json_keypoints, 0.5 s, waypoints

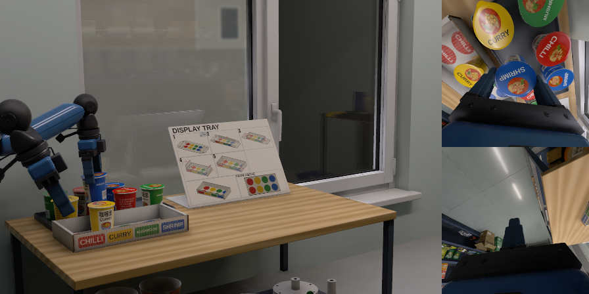R 347 -261 1023, 44 0 -90, 0 100 0, 0. L 460 354 966, 7 1 -100, 36 93 4, 78. Base. Camera 290 -1612 1357, 28 95 -16, 96 -29 -2
{"right": {"points": [294.3, -260.5, 1130.6, 346.6, -271.1, 1022.6, 346.6, -251.1, 1022.5]}, "left": {"points": [451.4, 352.4, 1085.9, 477.1, 399.8, 968.0, 442.0, 308.6, 964.3]}, "base": [0.0, 0.0, 0.000]}

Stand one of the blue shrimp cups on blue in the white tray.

{"right": {"points": [294.3, -260.6, 1130.7, 346.6, -271.1, 1022.7, 346.6, -250.9, 1022.6]}, "left": {"points": [459.0, 339.6, 1120.3, 472.4, 392.5, 1003.3, 472.7, 297.7, 999.0]}, "base": [0.0, -0.2, 0.000]}
